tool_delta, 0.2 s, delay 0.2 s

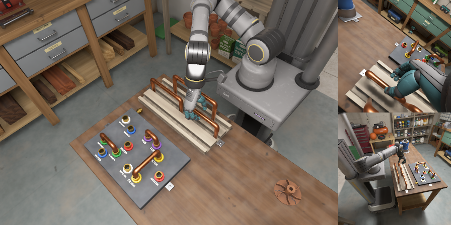R 69 656 467, 40 91 11, -66 37 -66, 27, tips 13 19 105, 18 59 105, 4 59 105. Base. Camera 768, -5 81 58, 100 6 0

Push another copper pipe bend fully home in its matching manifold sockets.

R494501527501500500501t500499500i500500500m500499500
